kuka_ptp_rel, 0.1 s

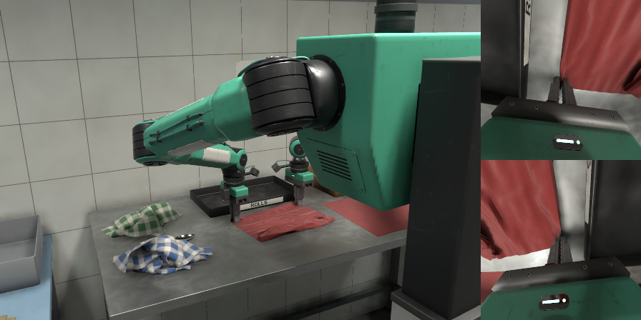R joints 74 35 -105 84 79 -65 -37, 608 -204 13, -1 0 -100, 100 1 -1, 3. L joints 70 20 -99 79 74 -71 -27, 605 61 14, 0 -1 -100, -100 0 0, 7. Torso joints 781. Base. Camera -508 642 567, 85 -46 -27, -48 -87 -3

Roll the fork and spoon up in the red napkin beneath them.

R: PTP_REL {A1 0.39, A2 0.45, A3 0.11, A4 0.94, A5 -0.02, A6 -0.41, A7 0.39}
R: GRIP(4.6)
L: PTP_REL {A1 0.35, A2 0.35, A3 0.15, A4 0.88, A5 0.06, A6 -0.42, A7 0.41}
L: GRIP(6.8)
